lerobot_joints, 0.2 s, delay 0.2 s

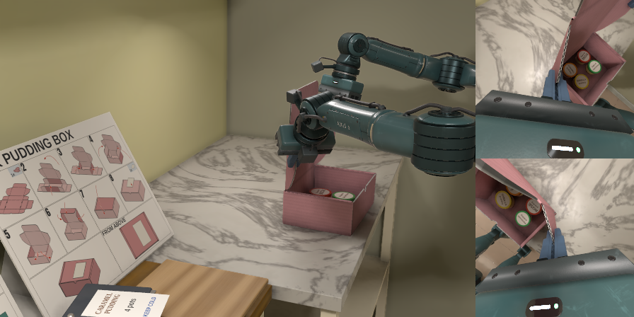R joints 84 32 -69 75 84 -91 -16, 588 -160 185, 17 22 -96, 84 -54 2, 2. L joints 90 47 -92 90 104 -43 -20, 593 131 166, 41 -59 -69, -83 -56 -1, 2. Torso joints 366. Base. Camera 223 1343 549, 37 -88 -29, -92 -39 1
{"right_j1.pos": 84.5, "right_j2.pos": 32.3, "right_j3.pos": -68.5, "right_j4.pos": 75.0, "right_j5.pos": 84.0, "right_j6.pos": -90.7, "right_j7.pos": -16.2, "right_grip.pos": 2, "left_j1.pos": 90.2, "left_j2.pos": 47.4, "left_j3.pos": -92.4, "left_j4.pos": 90.1, "left_j5.pos": 103.7, "left_j6.pos": -43.1, "left_j7.pos": -19.9, "left_grip.pos": 2, "t1.pos": 365.9, "forward.pos": 0.0, "left.pos": 0.0, "turn_left.pos": 0.0}

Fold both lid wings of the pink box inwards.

{"right_j1.pos": 83.6, "right_j2.pos": 33.5, "right_j3.pos": -68.9, "right_j4.pos": 82.9, "right_j5.pos": 79.1, "right_j6.pos": -89.8, "right_j7.pos": 5.3, "right_grip.pos": 4, "left_j1.pos": 95.2, "left_j2.pos": 47.8, "left_j3.pos": -99.9, "left_j4.pos": 101.9, "left_j5.pos": 75.4, "left_j6.pos": -38.8, "left_j7.pos": 21.7, "left_grip.pos": 4, "t1.pos": 366.0, "forward.pos": 0.1, "left.pos": 0.1, "turn_left.pos": 0.0}
